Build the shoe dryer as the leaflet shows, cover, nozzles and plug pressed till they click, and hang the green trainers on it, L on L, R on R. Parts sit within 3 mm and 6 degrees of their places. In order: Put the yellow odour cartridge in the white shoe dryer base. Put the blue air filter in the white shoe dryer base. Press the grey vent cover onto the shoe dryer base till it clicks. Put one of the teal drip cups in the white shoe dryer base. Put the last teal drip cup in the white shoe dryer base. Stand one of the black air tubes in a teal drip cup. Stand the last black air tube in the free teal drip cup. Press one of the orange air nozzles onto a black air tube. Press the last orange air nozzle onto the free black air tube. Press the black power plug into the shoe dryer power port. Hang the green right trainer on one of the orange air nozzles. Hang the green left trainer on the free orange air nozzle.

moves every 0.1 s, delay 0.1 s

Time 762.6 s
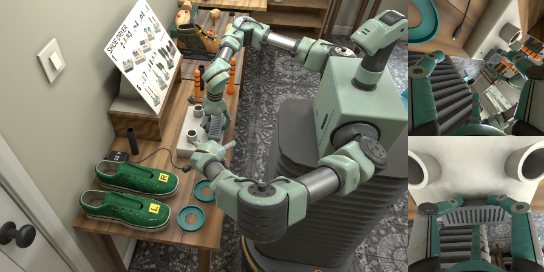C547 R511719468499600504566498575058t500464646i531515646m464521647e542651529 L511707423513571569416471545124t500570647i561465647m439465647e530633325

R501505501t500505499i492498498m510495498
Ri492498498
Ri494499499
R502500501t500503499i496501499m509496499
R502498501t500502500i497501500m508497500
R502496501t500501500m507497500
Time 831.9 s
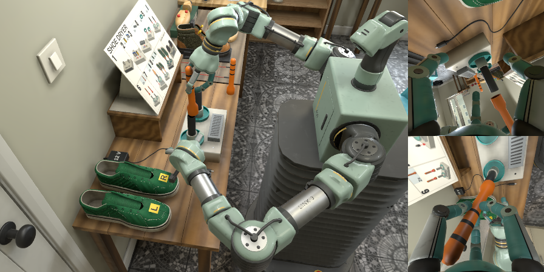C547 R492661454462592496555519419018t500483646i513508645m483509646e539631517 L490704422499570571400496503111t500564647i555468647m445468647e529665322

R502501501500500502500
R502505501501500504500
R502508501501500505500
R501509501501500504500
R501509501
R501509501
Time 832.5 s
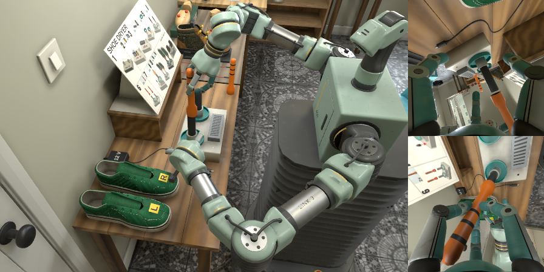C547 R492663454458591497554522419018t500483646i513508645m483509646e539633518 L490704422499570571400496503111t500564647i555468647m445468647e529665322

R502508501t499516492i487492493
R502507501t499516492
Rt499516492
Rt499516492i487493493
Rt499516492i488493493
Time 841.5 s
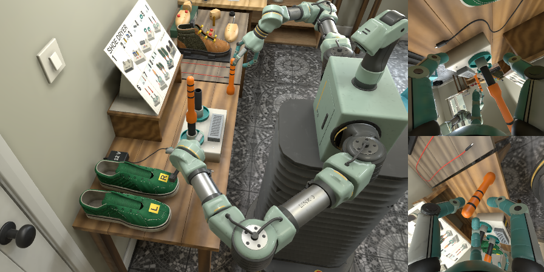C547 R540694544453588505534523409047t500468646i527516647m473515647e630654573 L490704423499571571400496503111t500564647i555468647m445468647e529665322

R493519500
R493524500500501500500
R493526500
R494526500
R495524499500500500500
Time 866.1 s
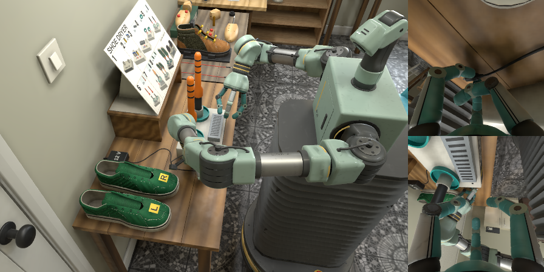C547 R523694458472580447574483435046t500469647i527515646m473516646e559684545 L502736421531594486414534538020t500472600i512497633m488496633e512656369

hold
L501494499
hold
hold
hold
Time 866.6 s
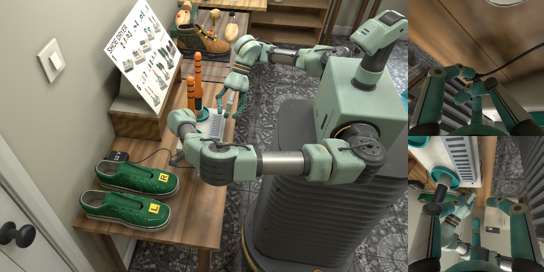C547 R523694458472580447574483435046t500469647i527515646m473516646e559684545 L502732421531594486414534538020t500472600i512497633m488496633e512653369

Rt500505500i497498500m503498500 L501491499
Ri496498500 L501482500501501500500
Rt500505500i496498500m503498500 L502470501506503500500
Rt500504500i496498500m504498500 L503464503511507500500
Ri497498500 L504467505519511500500
Rt500501500i499500500m500499500 L505475506525515500500
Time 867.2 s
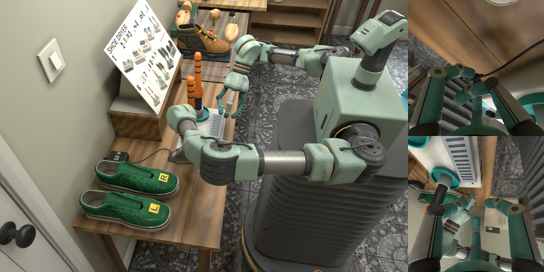C547 R523694458472580447574483435036t500475647i523513646m476514646e559684545 L502725422531595490415532542020t500472600i512497633m488496633e512649366

Rt500504498i495497498m504497498 L505482507530517501500
Rt500500499i499500500m502499500 L505485508531519502500
Rt500499501 L505485508532519503500
Rt500498501 L506486509531518505500
L506486509532517507500
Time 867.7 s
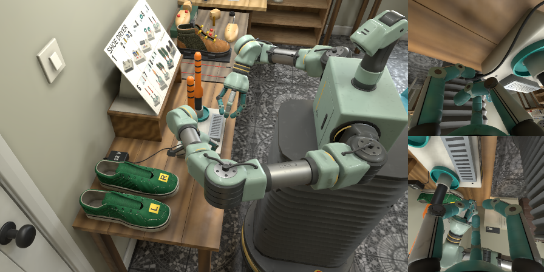C547 R523694458472580447574483435030t500477646i520511646m480512646e559684545 L504716426531593519428510569020t500472600i512497633m488496633e515652351

L506486509532516508500
L505486508532516509500
L505487508532516510500
L506488509531516510500
L506490511531515511500
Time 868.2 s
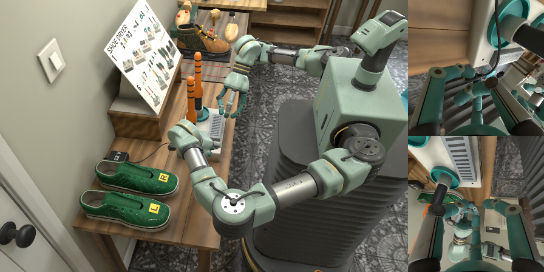C547 R523694458472580447574483435031t500477647i520512646m480512646e559684545 L505711430531582548445473579020t500472600i512497633m488496633e520662338

L507493512531514513500
L507496513532512514500
L508499514532511516500
L507500515532509517500
L508501515531507518500
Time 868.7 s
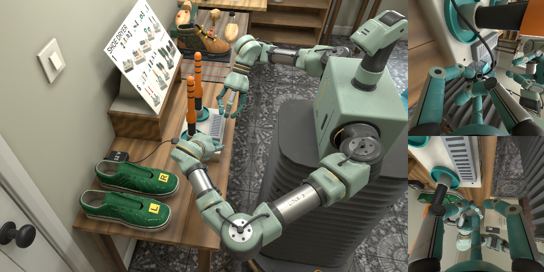C547 R523694458472580447574483435031t500477647i520512646m480512646e559684545 L508708436531557576471429565020t500472600i512497633m488496633e526676331

L508501516531506519500
L508501516531505519500
L508503515529504518500
L506509511522503514500
L504514507514502509500
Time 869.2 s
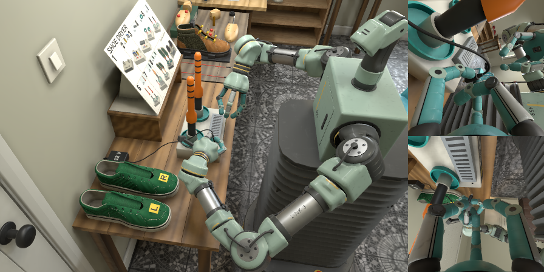C547 R523694458472580448574483435031t500477647i520512646m480512646e559684545 L511708442529530591495406533019t500472600i512496633m488497633e533695330

L502514504
L502510502
hold
L501502500
hold
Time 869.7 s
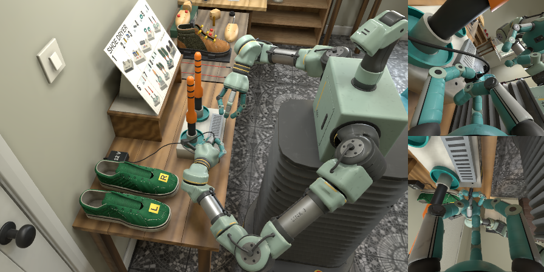C547 R523694458472580448574483435031t500477647i520512646m480512646e559684545 L512712445529518594505402517019t500472600i512496633m488497633e537703333

hold
hold
hold
L501501499500500502500
L501504499500500503500
L501507499500500503500
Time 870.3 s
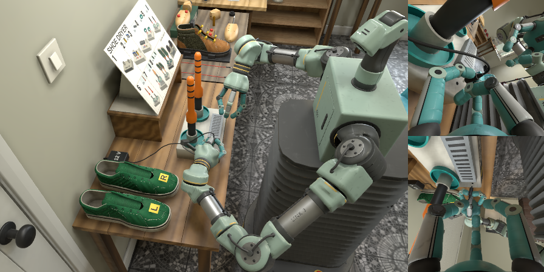C547 R523694458472580448574483435031t500477647i520512646m480512646e559684545 L512713445529518594505402517019t500472600i512496633m488497633e537703333

L501508499
L501507500
L501506500500500501500
L501504500
L501503500
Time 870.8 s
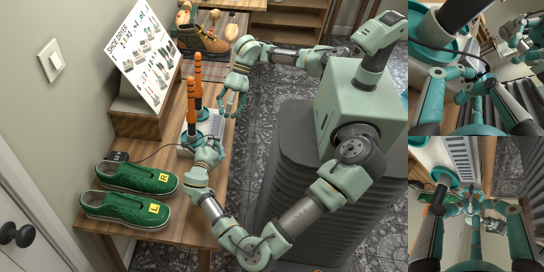C547 R523694458472580448574483435031t500477647i520512646m480512646e559684545 L511716445528518594508402517019t500472600i512496633m488497633e538705333

hold
hold
hold
R499499498501503497500t500502500i498499500m502499500
R497499496503507494500t500505498i495497498m505497498
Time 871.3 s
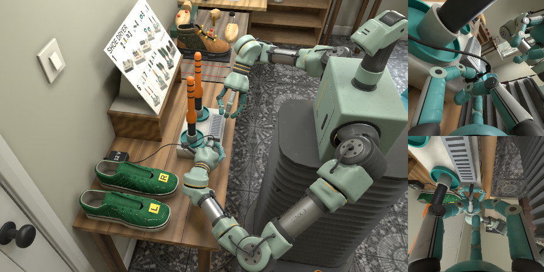C547 R523694458472580448574484435031t500477647i520512646m480512646e559684545 L511717445528518594508402517019t500472600i512497633m488498632e538705333

R493498491506513489500t500502500i498499500m502499500
R490498487509519485500t500505499i494496498m506497498
R488498484511523483500t500499501i501500501m499500501
R488499483512526483500t500503498i495497498m504497498
R488502484513528484500t500498501i503502502m497501502
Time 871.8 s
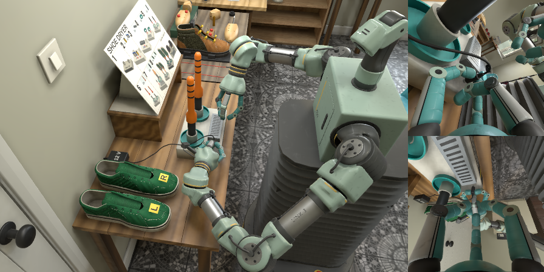C547 R520694455477588459558479422020t500481646i515509645m485509645e550677537 L511717445528519594508402517019t500472600i512497633m488498632e538705333

R489505485514529485500t500498501
R489508486514529486500
R489509486515529488500i501501500e478473462
R490511487514528490500e482474465
R491512488514526492500e485475467
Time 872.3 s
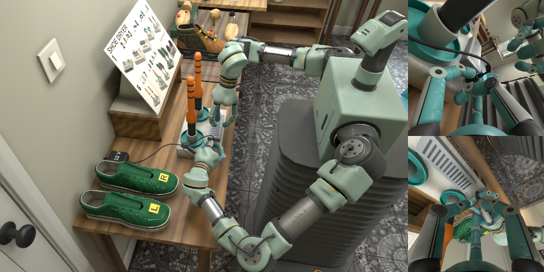C547 R515696450485597481522485404025t500479647i518510647m482510647e538666522 L511717445528518594508402517019t500472600i512497633m488498632e538705333

R493514490510520494500e489486472
R495516492507513496500e493495481
R497519494503507498500e496506487
R498519495e498512491
R499519495
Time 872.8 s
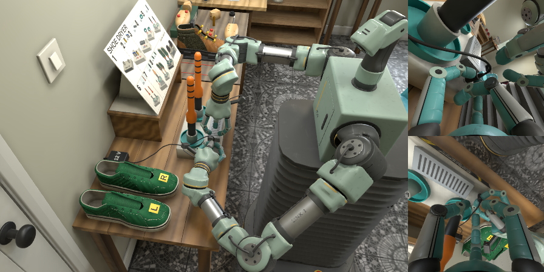C547 R512702446493600500492500400025t500479647i518510646m482510647e533660511 L511717445528518594508402517019t500472600i512498632m488498632e538705333

R500518496
R501515497e500506498
R501511498e500501500
R501507499
R500504499500500500500
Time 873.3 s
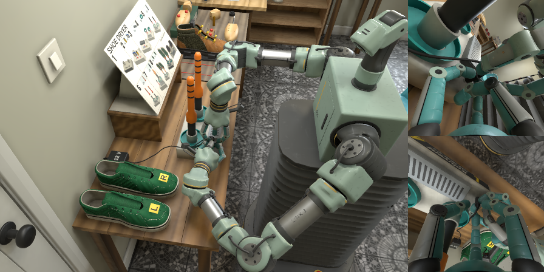C547 R511710444493600501490500400025t500479647i518510646m482510647e533664510 L511717445528518594508402517019t500472600i512497632m488498632e538705333

R500502500
R501501500
hold
hold
hold
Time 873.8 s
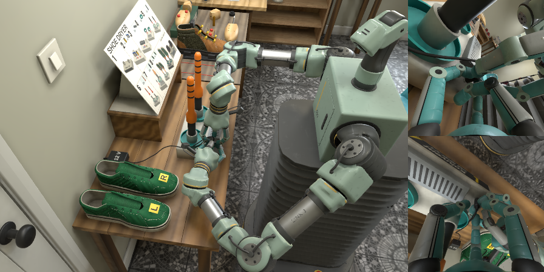C547 R511712444493600501490500400025t500479647i518510646m482510647e533664510 L511717445528518594508402517019t500472600i512497632m488498632e538705333

R501500500t500504500i497498500m505498500
R502500500t500505500i496498500
Rt500505500i496498500m506497499
Rt500505500i496497500m505497499
Rt500505500i496497500m505497500
Rt500505500i495497500m504497500
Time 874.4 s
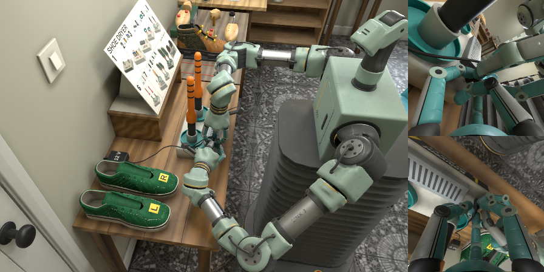C547 R511712444493600501490500400016t500484647i515509647m486508647e533665510 L511717445528518594508402517019t500472600i512497633m488498632e538705333

Rt500505500i494497499m505497500
Rt500505500i494496499m501500499
Rt500505500i493496499m501500499 Lm509500495
Rt500500499i493496499
Rt500499499i492496498 Lt500500501i506496498m494496498
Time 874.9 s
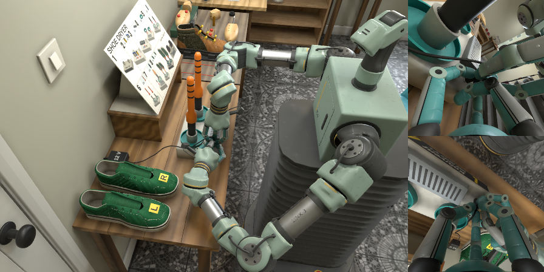C547 R512712443493600501490500400007t500492647i512507648m489506647e533665510 L511717445528518594508402517019t500472600i512497632m488497633e538705333

Ri492495498 Lt500500502i511491506m489492506
Rt500501500i497498499 Lt500500502i511489507m489489507
Rt500510495i487493491m513493492 Li511490506m490491506
Rt500520489i477487481m525486483 Lt500500498i504496504m497496504
Rt500525483i470483472m531482474 Li500498503m499500503
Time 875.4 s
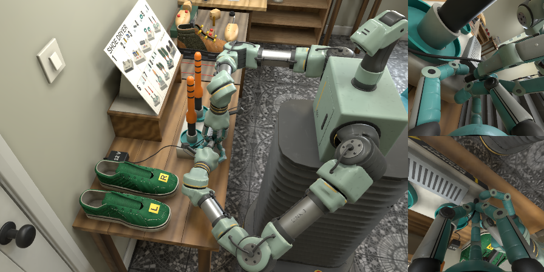C547 R511712444493600501490500400002t500491646i505503647m489506647e533665510 L511717445528518594508402517036t500472602i522488638m478488638e538705333

Rt500524484 Li495501503m500501503
Ri471483473m530482475 Li493502502m499500503
Li494502502m498499503
Ri473485475 Lt500500501i499500503
Li505498503
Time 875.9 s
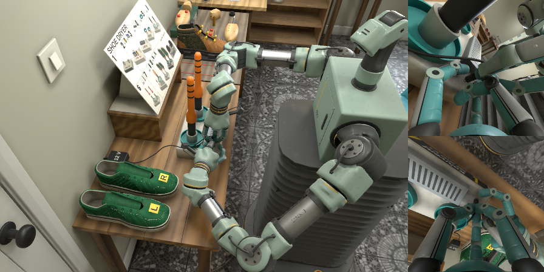C547 R511712444493600501490500400000t500494645i503501645m491506646e533665510 L511717444528519594508402517036t500472600i519489642m475486643e538705333

Lt500500502i506497502m501500501
Lt500500502i505498502m501500502
Li503498502
Li504497502
Li504497502
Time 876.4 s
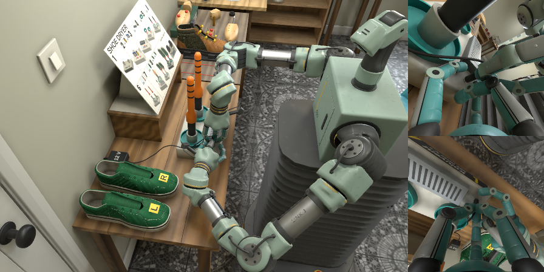C547 R511712444493600501490500400000t500493645i503501645m491506646e533665510 L511717444528518594508402517040t500472602i524487645m474486645e538705333

Li504497501
L501499501i502497500
Li500497499
Li498497499
Li497498498
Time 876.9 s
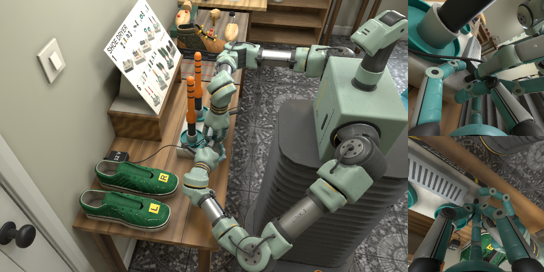C547 R511712444493600501490500400000t500494645i503501645m491506646e533665510 L511717445528518594508402517042t500472602i527486646m475486646e538705333

Li496498499
Li496498499
Li496498501
L501499499i498497502
L500498496i500497502
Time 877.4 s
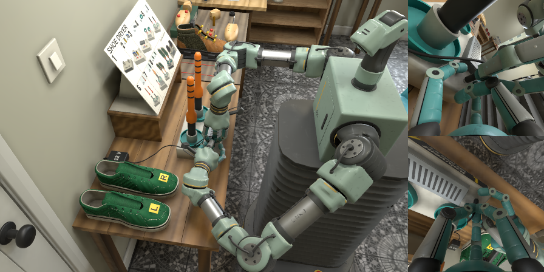C547 R511712444493600501490500400000t500494645i503502645m491506646e533665510 L511717445528519594509402517040t500472602i523486645m475486646e538705333

L499497491i503497502
L497496487i505498501
R501501500 L496495484i506499500
R501502500 L496494482i505501499
R501503501 L495492477499500500500i500502499
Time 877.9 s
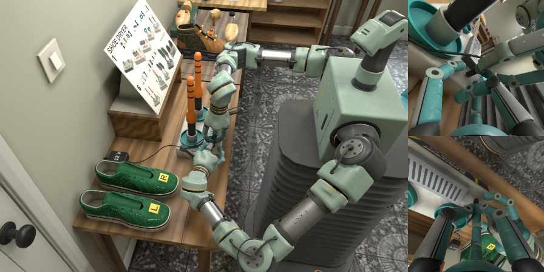C547 R511712443493600501490500400000t500494645i503501645m491506646e533665510 L510717441528519594508402517043t500472602i527484647m475486646e539704331

R501504501 L494490472498499498500i497501499
R501504501 L496488471493496493500i496501500m501500501
L499489475489493488500
L502491485490493489500
Rt500520487i477487480m521483481 L502495493
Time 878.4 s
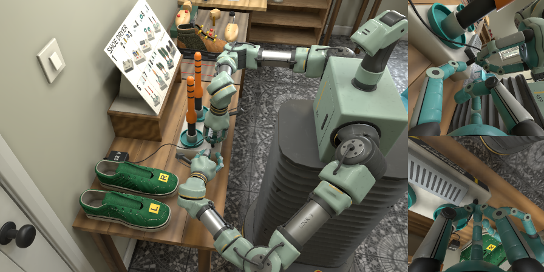C547 R511713443493600501490500400000t500494645i501501644m497506644e533665510 L508713430526523594502403523041t500472602i525486646m475486647e541698323

Rt500517490i481490485m517486486
Rt500517490i482490486
Rt500518488i480490484
Rt500520487i478489483m518484484
Rt500518489i481491486m516487487 L502497498496497496500
